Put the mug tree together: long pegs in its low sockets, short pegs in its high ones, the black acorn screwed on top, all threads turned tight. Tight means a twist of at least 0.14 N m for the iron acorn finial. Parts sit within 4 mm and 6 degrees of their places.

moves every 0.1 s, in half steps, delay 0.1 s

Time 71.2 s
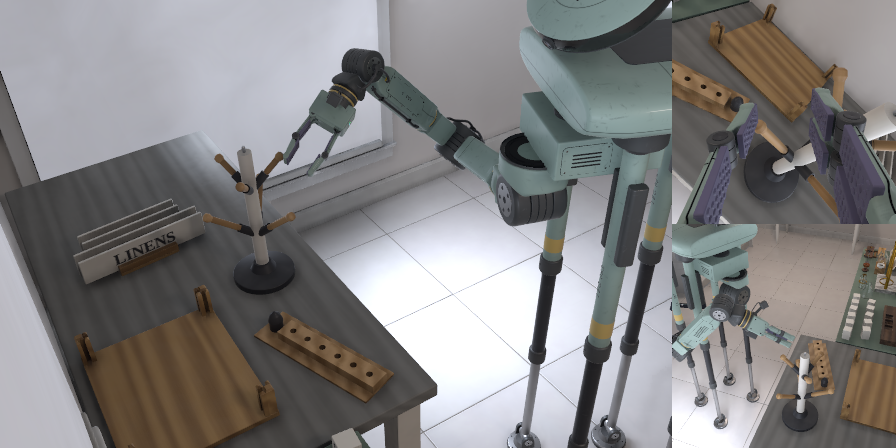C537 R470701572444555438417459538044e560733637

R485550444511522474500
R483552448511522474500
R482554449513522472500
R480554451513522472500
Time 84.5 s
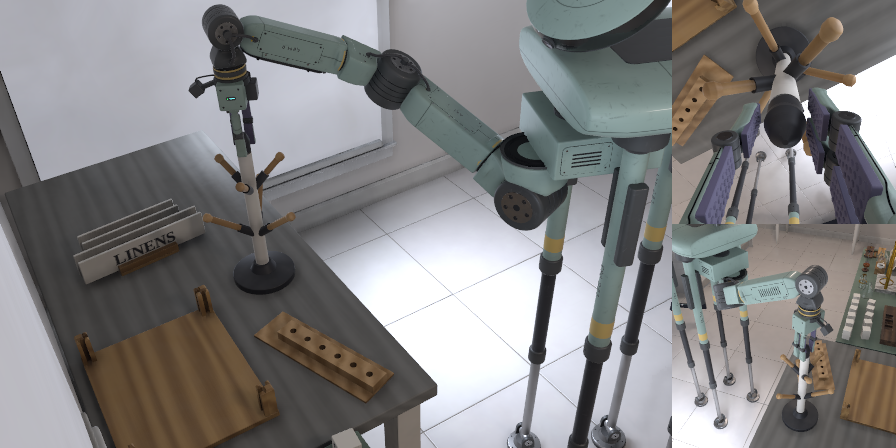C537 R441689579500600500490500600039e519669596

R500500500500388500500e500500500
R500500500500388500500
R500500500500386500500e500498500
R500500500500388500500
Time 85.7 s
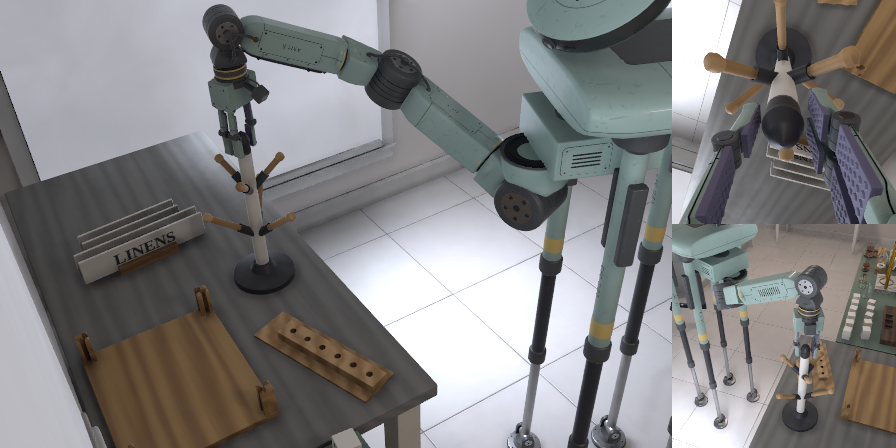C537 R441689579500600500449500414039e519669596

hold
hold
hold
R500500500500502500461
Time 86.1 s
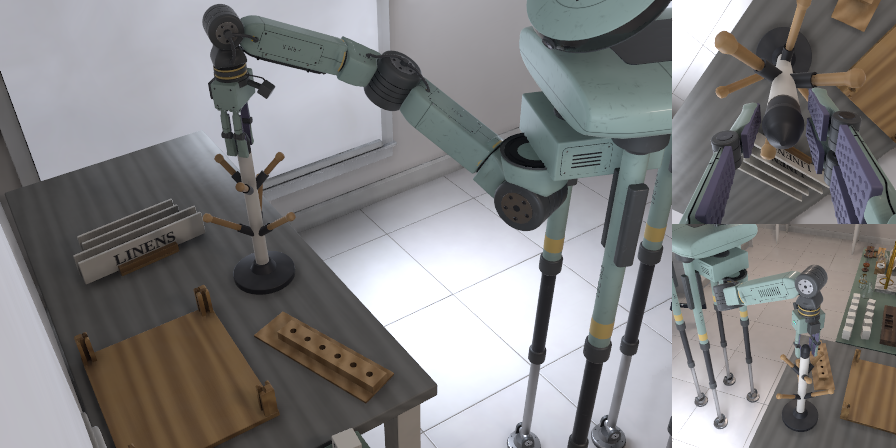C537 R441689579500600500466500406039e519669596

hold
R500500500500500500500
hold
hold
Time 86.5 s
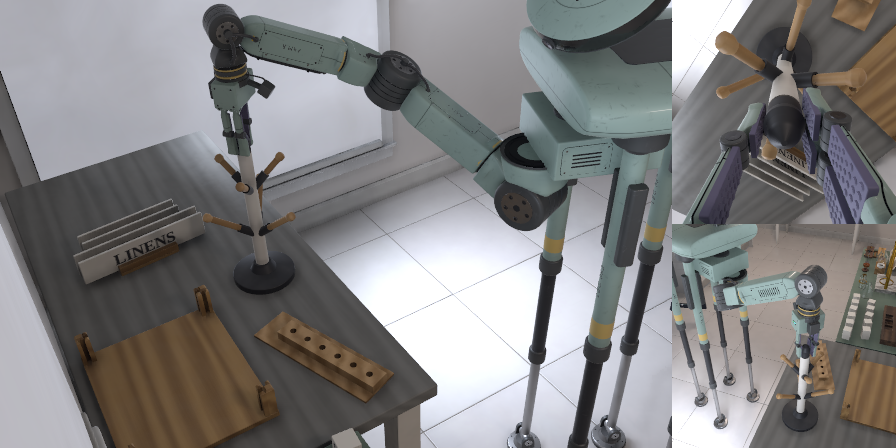C537 R441689579500600500466500406029e519669596

hold
hold
hold
R499500499500524500500
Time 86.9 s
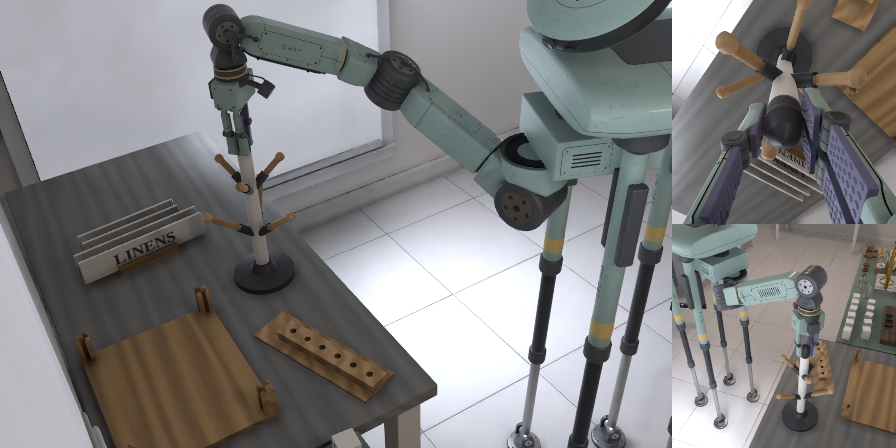C537 R441689579500600500466500406029e519669596

R499500499500570500500e506488497
R499500499500602500500
R499500499500612500500
R500500500500614500500
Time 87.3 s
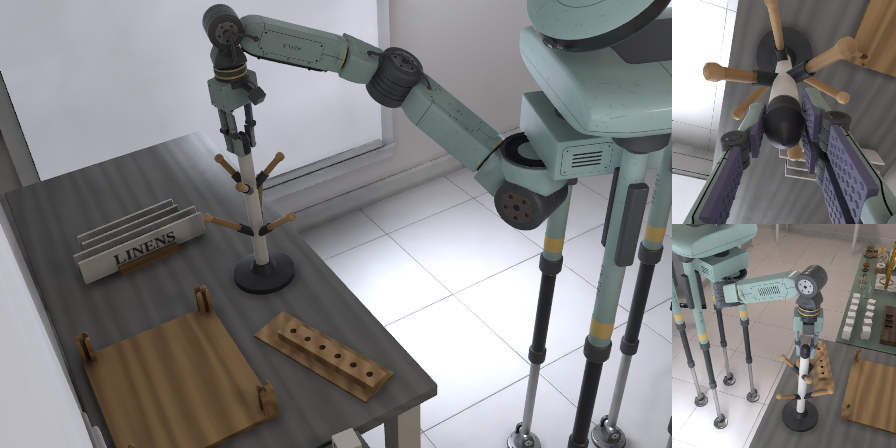C537 R441689579500600500423500436029e520668596

R500500500500612500500
R500500500500612500500
R500500500500612500500
R500500500500612500500
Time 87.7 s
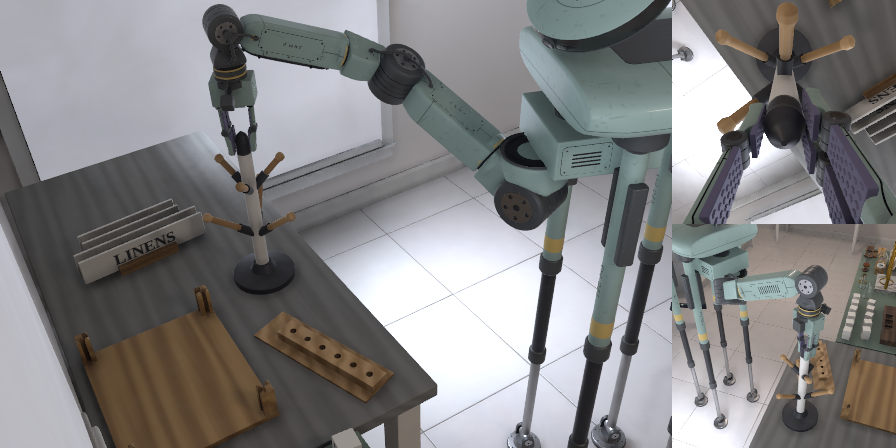C537 R441689579500600500401500515029e521666595

R500500500500610500500
R500500500500612500500
R500500500500612500500e501500501
R500500500500610500500
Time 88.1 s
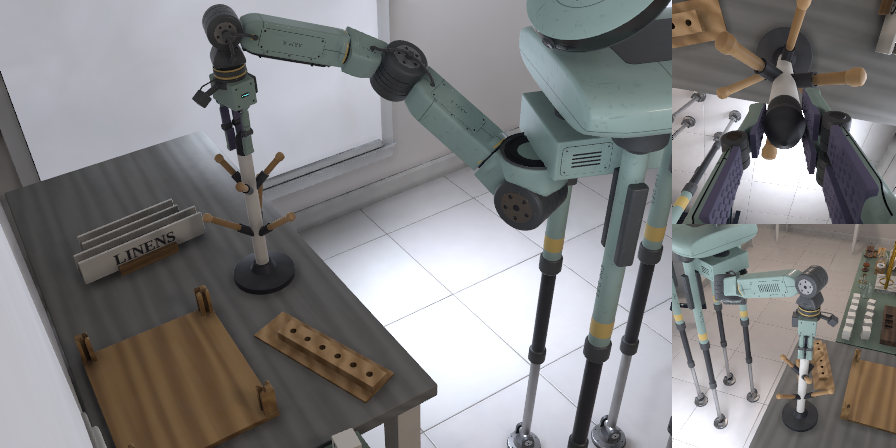C537 R440689579500600500444500583029e522663594

R501502499500614500500e500502503
R501502499500614500500
R501502499500612500500e500502503
R501502499500610500500
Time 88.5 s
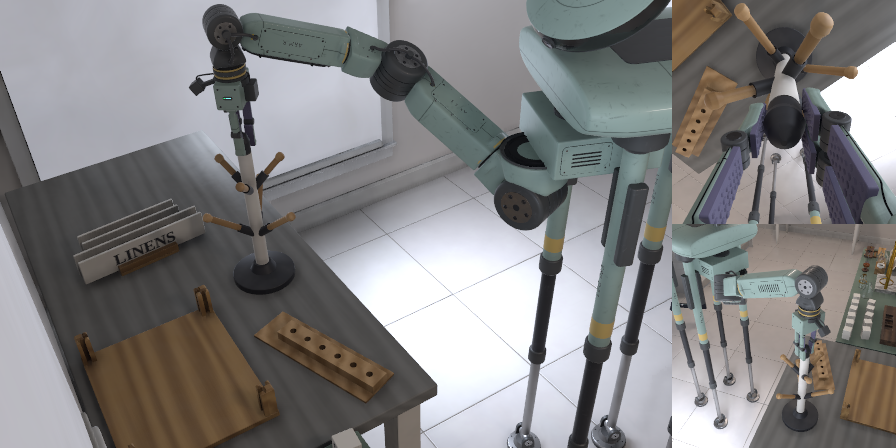C537 R440689579500600500524500597029e522663595

R501502499500610500500e499504501
R501502499500612500500
R501502499500614500500e499502501
R501502499500612500500
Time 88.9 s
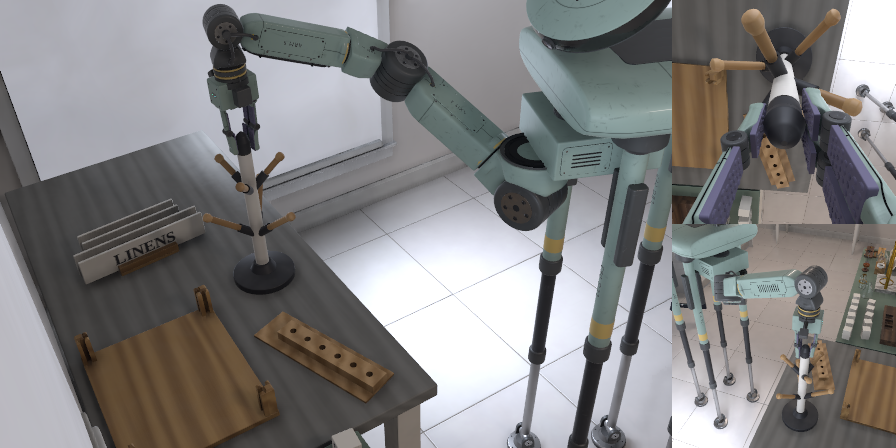C537 R440689579500600500588500548029e522664595

R501502499500610500500e500502503
R500502497500612500500
R500502497500614500500e499502501
R500502497500610500500
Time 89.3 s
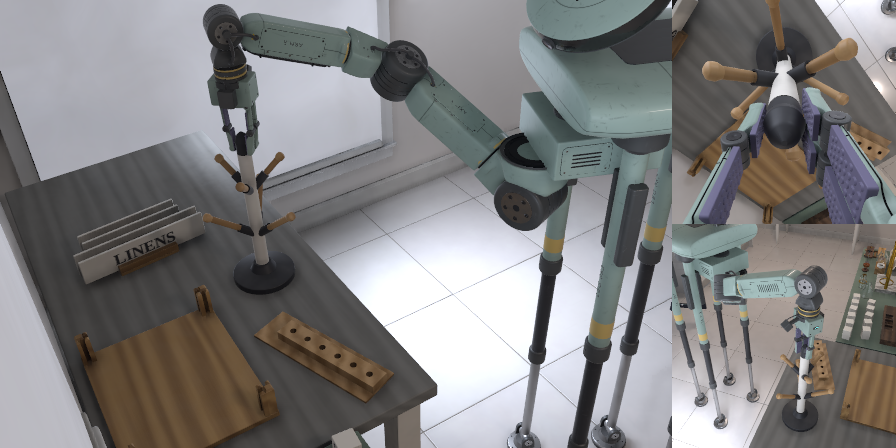C537 R441689579500600500595500468029e522664595

R500502497500612500500e499502501
R500502497500586500500
R500502497500542500500
R500502497500512500500
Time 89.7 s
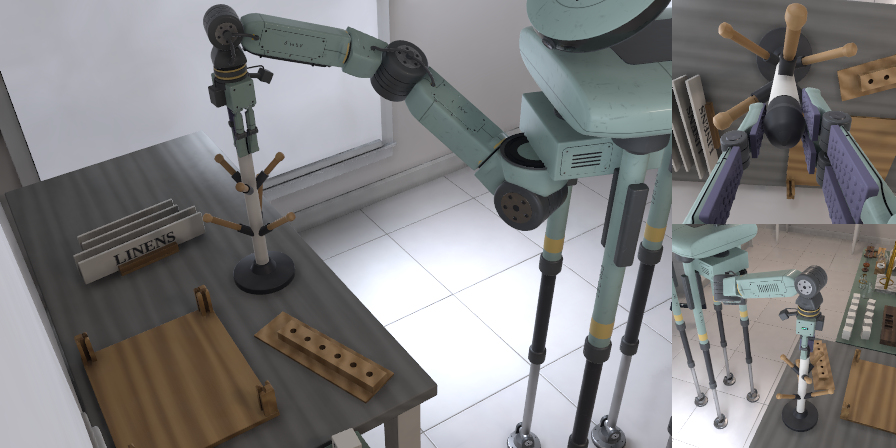C537 R441689579500600500552500415029e522664595

hold
hold
R500500500500500500500
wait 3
R500500500500498500510
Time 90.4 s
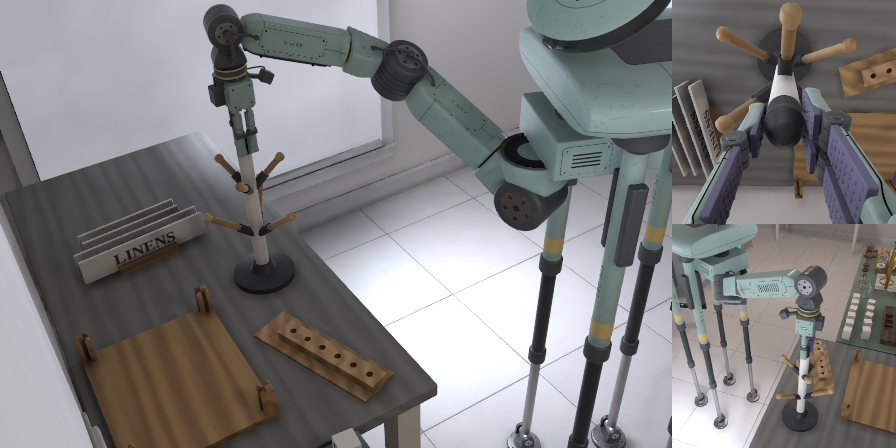C537 R441689579500600500550500413029e522663595

hold
R500500500500500500500
hold
R500500500500482500500
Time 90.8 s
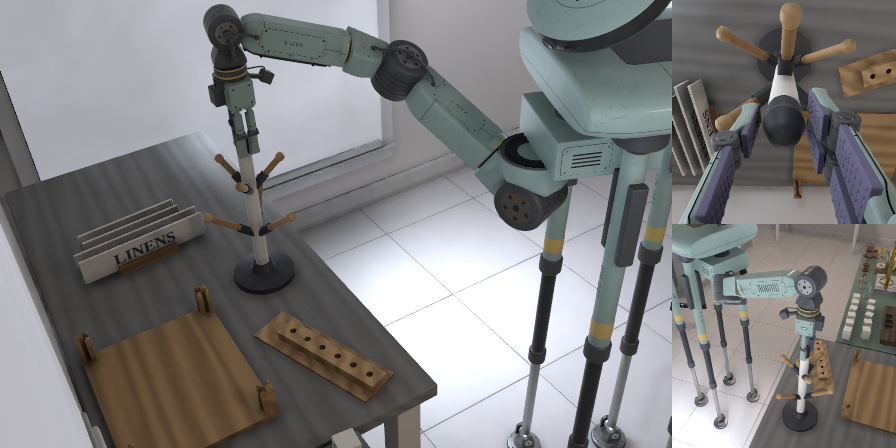C537 R441689579500600500550500413039e522663595

R499500499500440500500
R499502499500404500500
R499502499500388500500
R500500500500388500500
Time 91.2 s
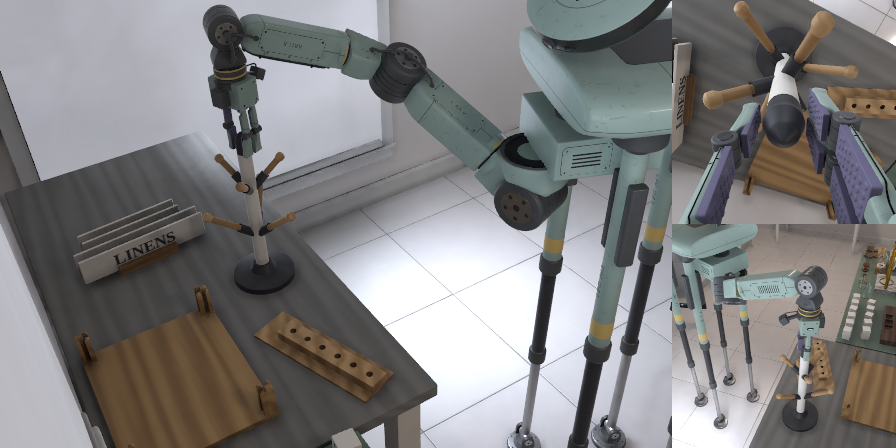C537 R440690579500600500585500447039e522665595

R501500499500386500500
R500500500500390500500
R500500500500390500500
R500500500500388500500
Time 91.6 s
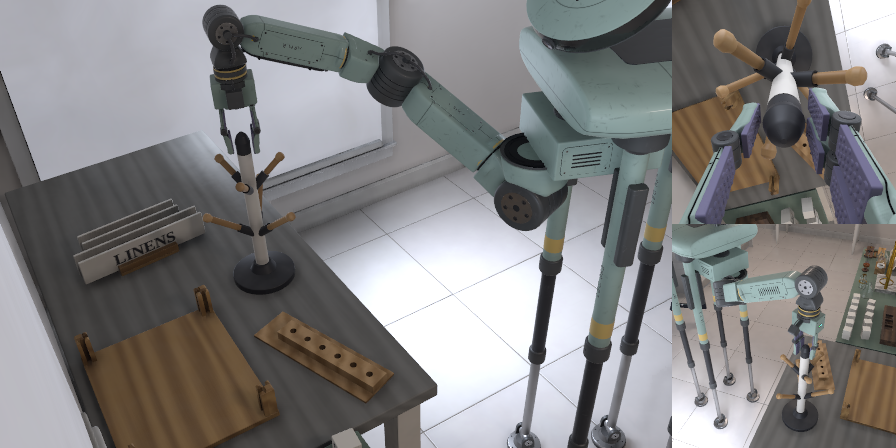C537 R441689579500600500596500527039e520667596

R500500500500388500500
R500500500500390500500
R500500500500386500500
R500500500500386500500e503500500
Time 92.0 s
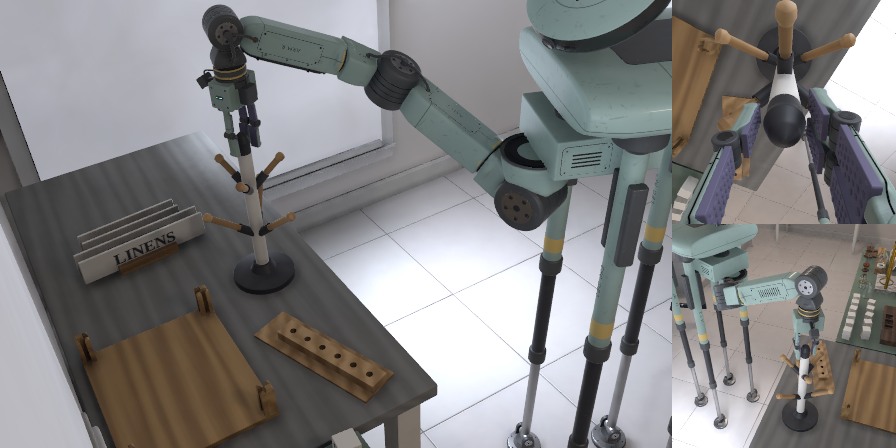C537 R441689579500600500545500589039e519669596

R500500500500390500500
R500500500500388500500e503496500
R500500500500390500500
R500500500500388500500e503498500
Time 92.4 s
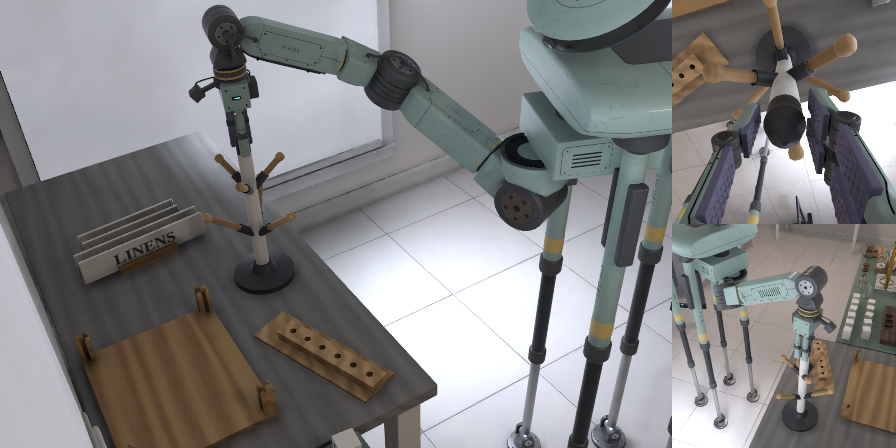C537 R440690579500600500464500593039e519669596

R500500500500390500500
R500500500500388500500e503500500
R500500500500386500500
R500500500500390500500e500500500
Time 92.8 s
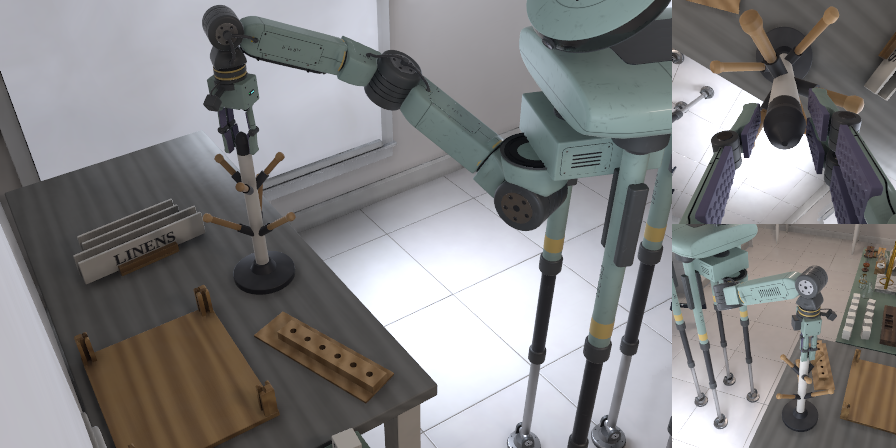C537 R441690579500600500407500537039e519669596

R500500500500390500500
R500500500500390500500e500498500
R500500500500388500500
R500500500500388500500e501498499
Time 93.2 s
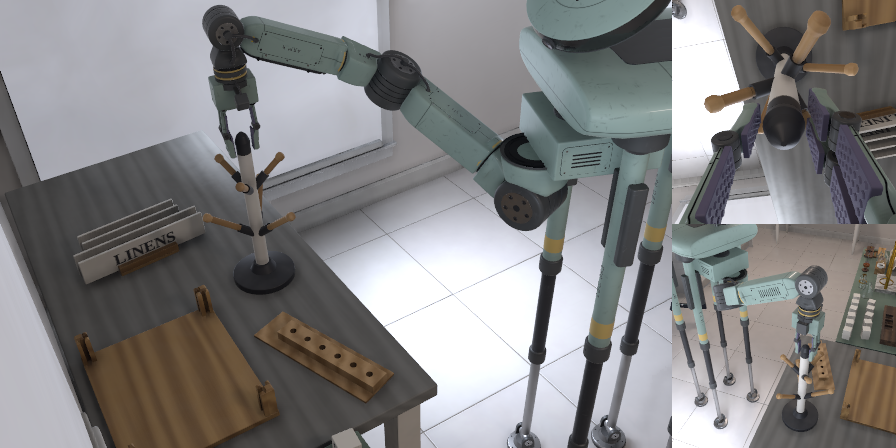C537 R441690579500600500409500458039e519669596

R500500500500386500500
R500500500500404500500e500498500
R500500500500450500500
hold
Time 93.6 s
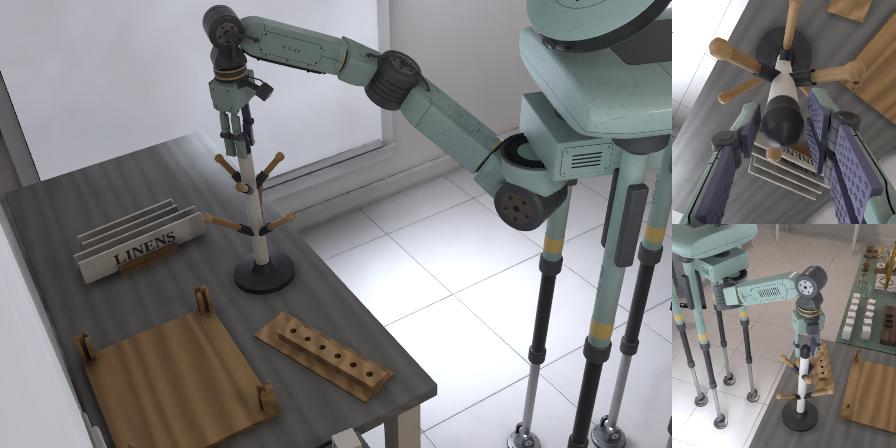C537 R441690579500600500461500408039e519669597

R500500500500498500500
hold
hold
R500500500500502500461
hold
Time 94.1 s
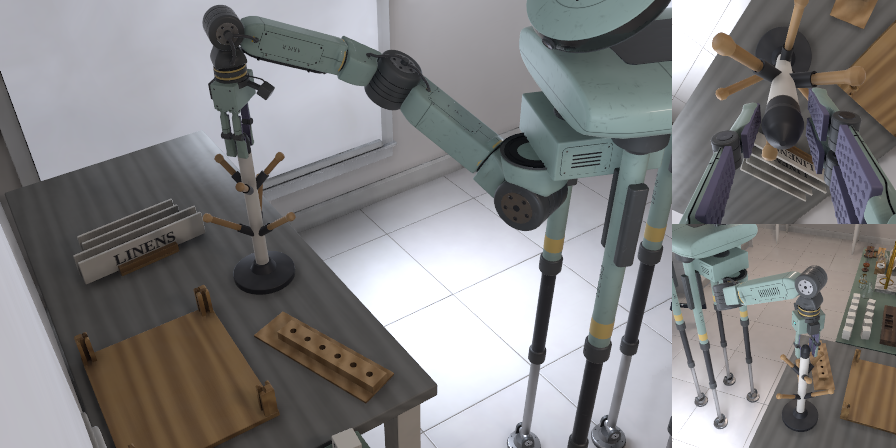C537 R441690579500600500464500407039e519669597

hold
hold
hold
hold
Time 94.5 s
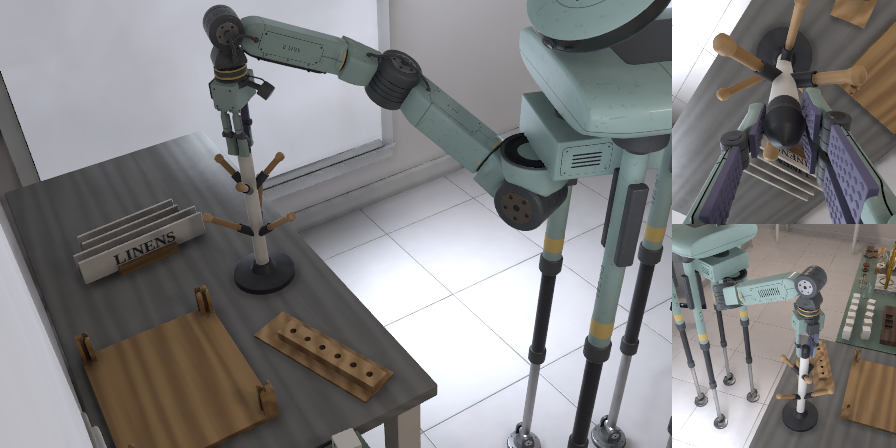C537 R441690579500600500463500407029e519669597

hold
hold
R499500499500516500500
R499500499500558500500
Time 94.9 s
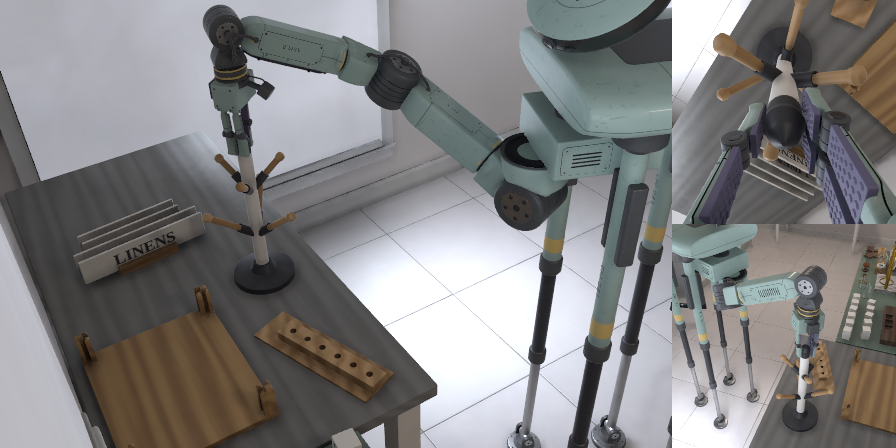C537 R441690579500600500463500407029e519669597

R499500499500596500500
R499500499500610500500
R499500499500614500500
R500500500500612500500
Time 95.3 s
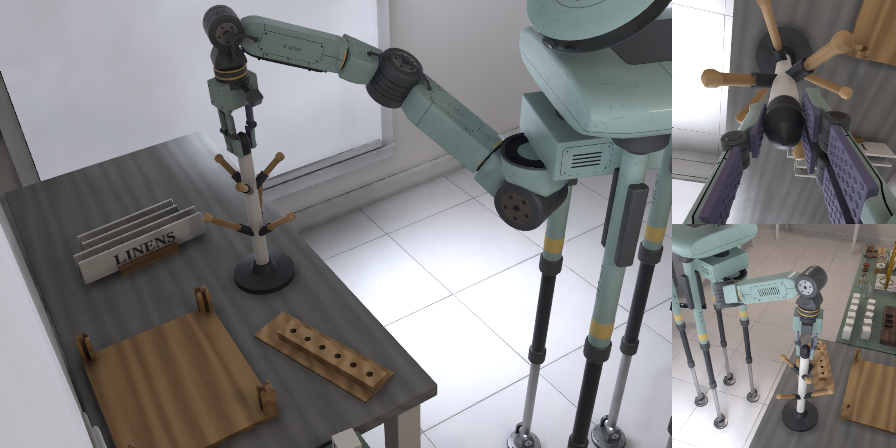C537 R441690579500600500417500443029e520668596

R500500500500610500500
R500500500500610500500
R500500500500612500500
R500500500500612500500
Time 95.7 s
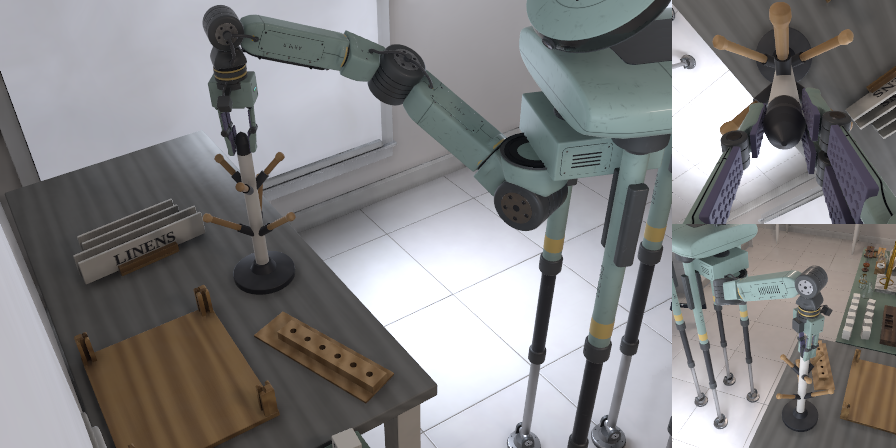C537 R441690579500600500403500523029e521666596

R500500500500610500500
R500500500500612500500e501496499
R500500500500612500500
R501500499500610500500e501502501
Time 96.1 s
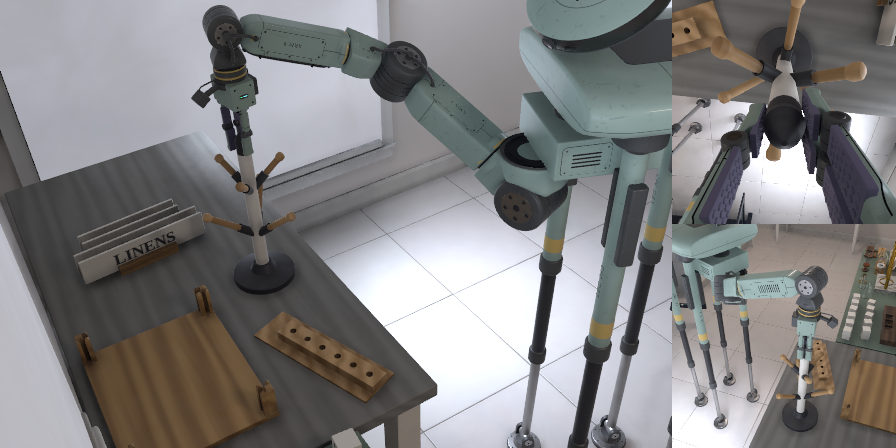C537 R440690579500600500451500587029e522664595

R501500499500612500500
R500500500500612500500e499504501
R501500499500612500500
R501500499500612500500e501500501
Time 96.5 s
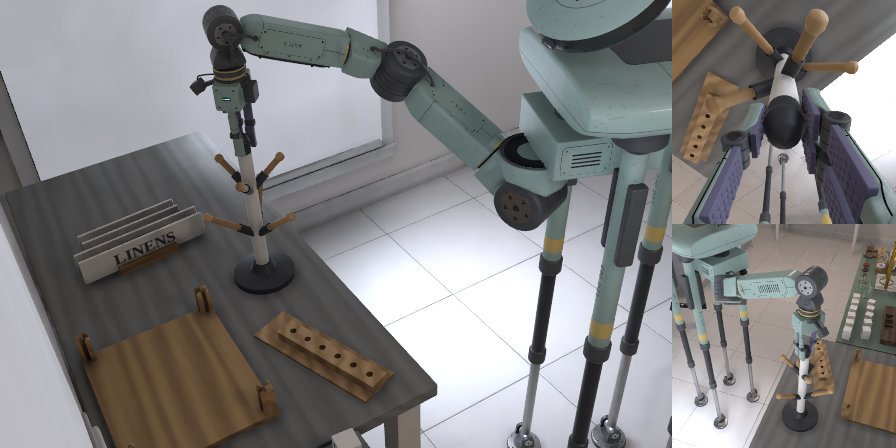C537 R440690579500600500531500595029e522664595

R501500499500612500500
R501500499500610500500e500502503
R501500499500612500500
R501500499500610500500e500502500
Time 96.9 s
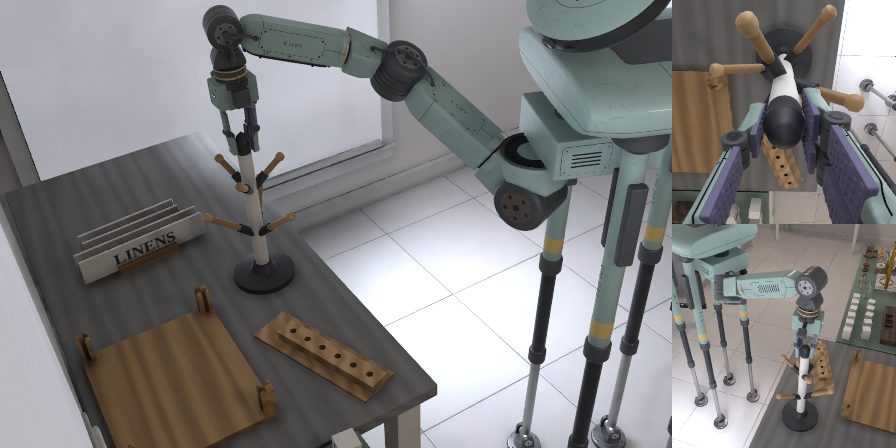C537 R440690579500600500591500542029e522664595

R501500499500612500500
R500500497500612500500e499502501
R500500497500610500500
R500500497500612500500e499502501
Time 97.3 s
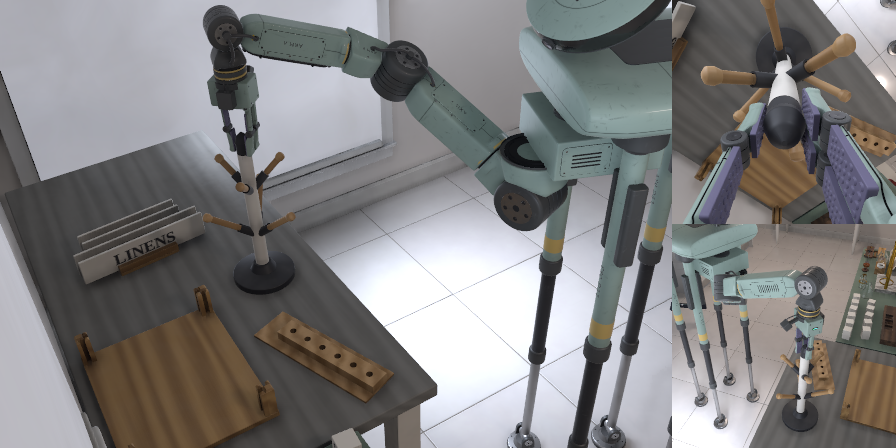C537 R441690579500600500592500462029e522664595

R500500497500596500500
R500500497500552500500
hold
hold
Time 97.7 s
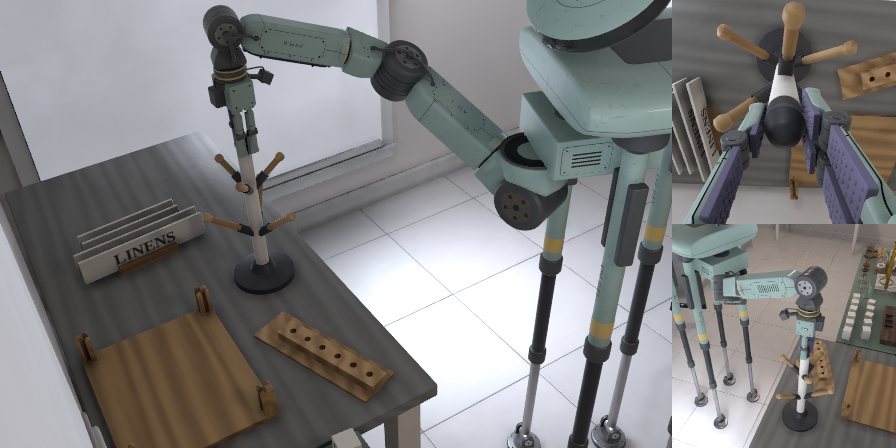C537 R441690579500600500551500414029e522664595

R500500497500498500510
hold
hold
hold
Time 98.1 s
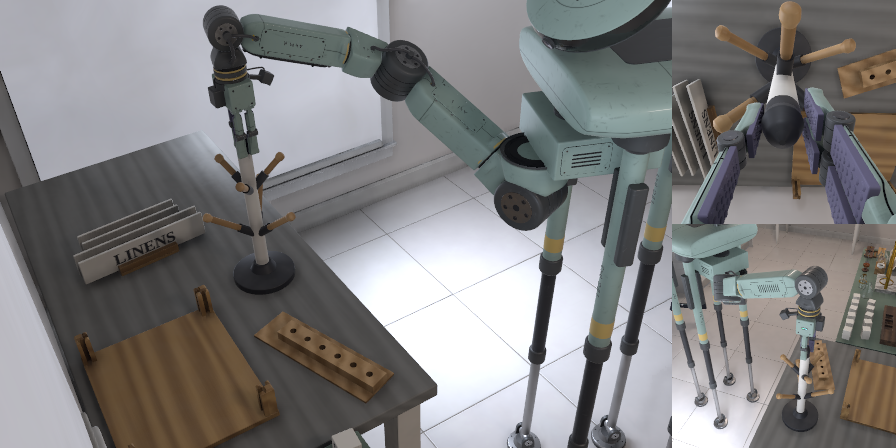C537 R441690579500600500551500414036e522664595

R499500501500498500500
R499500501500464500500
R500500500500420500500
R501500501500394500500
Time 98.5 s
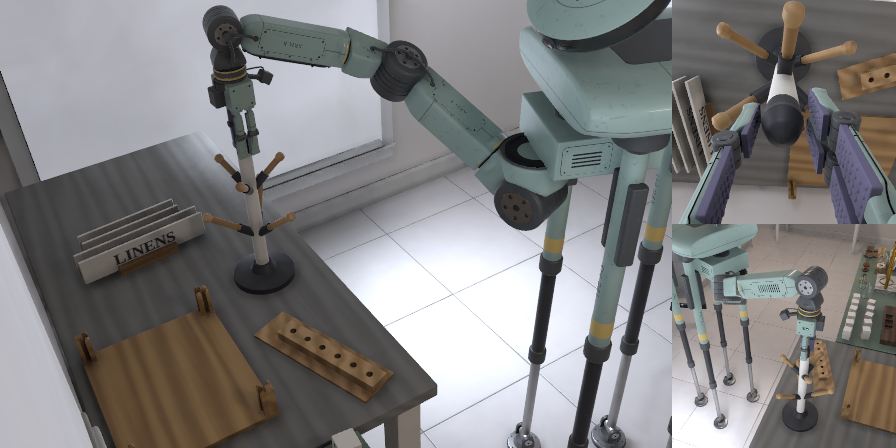C537 R440690579500600500559500419039e522664595

R501500501500390500500
R500500500500390500500
R499500499500390500500
R500500500500388500500
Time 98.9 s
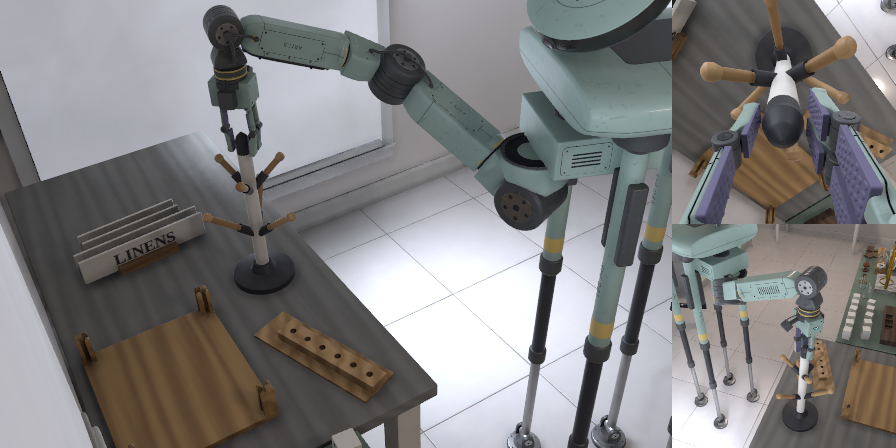C537 R441690579500600500599500485039e521666596

R500500500500390500500
R500500500500388500500
R500502500500390500500
R500500500500390500500
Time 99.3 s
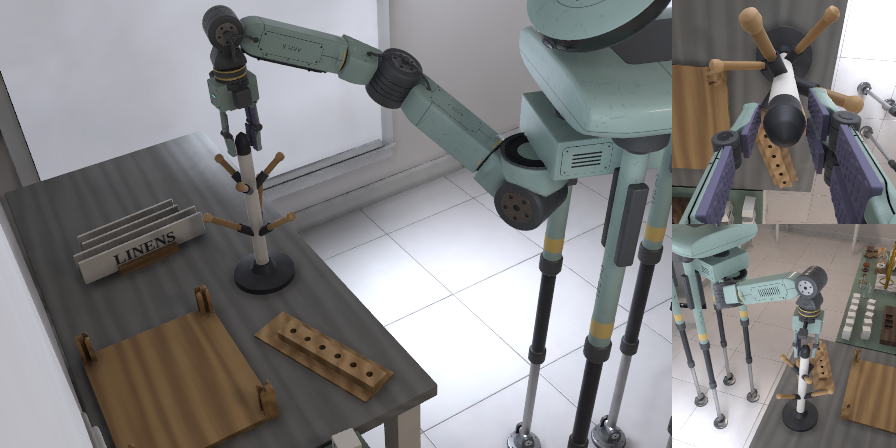C537 R440690579500600500578500563039e520669596

R500500500500390500500e500502500
R500500500500390500500
R500500500500390500500e501498499
R500500500500388500500
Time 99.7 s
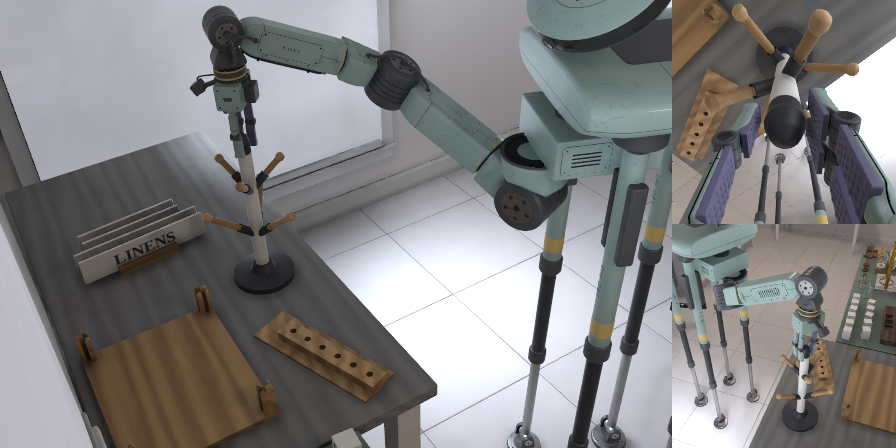C537 R441690579500600500508500600039e519669597

R500500500500390500500
R500500500500390500500e503498500
R500500500500390500500
R500500500500390500500e503498500
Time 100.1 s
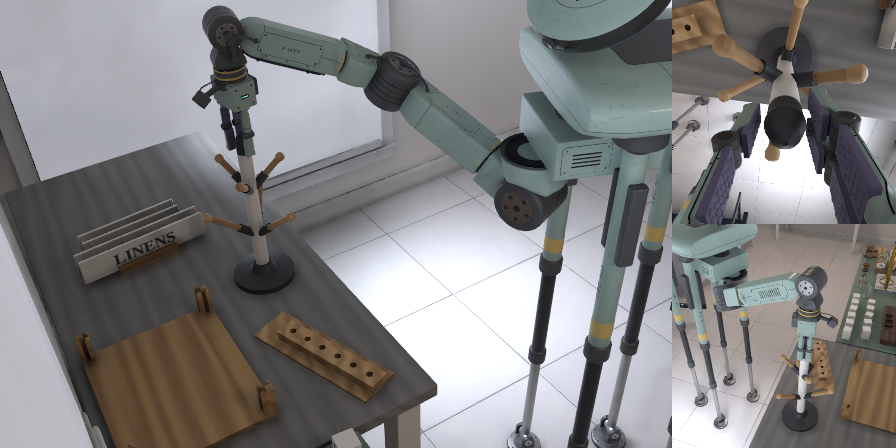C537 R440690579500600500432500573039e519670597

R500500500500388500500
R500500500500388500500e500498500
R500500500500388500500
R500500500500388500500e500498500
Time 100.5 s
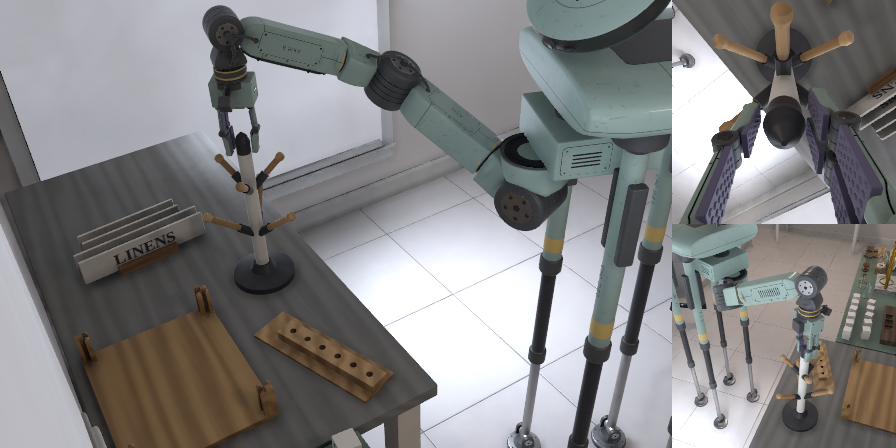C537 R441690579500600500400500501039e519669597

R500500500500390500500
R500500500500390500500e501498499
R500500500500392500500
R500500500500426500500
